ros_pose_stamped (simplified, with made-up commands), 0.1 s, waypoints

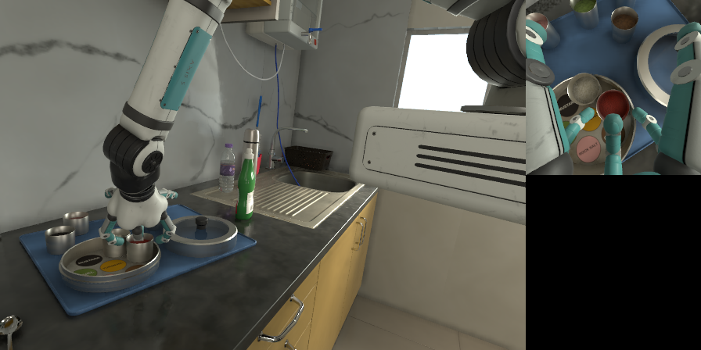R 610 246 916, 51 -25 -82, -86 -23 -46, 104, tips 0 -118 127, 112 -36 130, 24 33 147, 12 -17 93, -39 -13 147. Base. Camera 7 502 1204, 68 -70 -22, -70 -71 9
pose: {position: {x: 0.6099, y: 0.2463, z: 0.9155}, orientation: {x: -0.728, y: 0.617, z: -0.291, w: 0.072}}
gripper: {position: 0.1037}
thumb: {thumb_x: 0.0000, thumb_y: -0.1184, thumb_z: 0.1269}
index: {index_x: 0.1118, index_y: -0.0361, index_z: 0.1296}
middle: {middle_x: 0.0238, middle_y: 0.0329, middle_z: 0.1468}
ring: {ring_x: 0.0120, ring_y: -0.0168, ring_z: 0.0933}
little: {little_x: -0.0390, little_y: -0.0127, little_z: 0.1466}
base: {forward: 0.0000, left: 0.0000, turn_left: 0.000}

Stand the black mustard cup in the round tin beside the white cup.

pose: {position: {x: 0.6146, y: 0.2577, z: 0.9573}, orientation: {x: -0.728, y: 0.617, z: -0.291, w: 0.072}}
gripper: {position: 0.1036}
thumb: {thumb_x: 0.0000, thumb_y: -0.1182, thumb_z: 0.1276}
index: {index_x: 0.1121, index_y: -0.0362, index_z: 0.1294}
middle: {middle_x: 0.0239, middle_y: 0.0329, middle_z: 0.1469}
ring: {ring_x: 0.0120, ring_y: -0.0169, ring_z: 0.0942}
little: {little_x: -0.0391, little_y: -0.0126, little_z: 0.1466}
base: {forward: 0.0000, left: 0.0003, turn_left: 0.000}
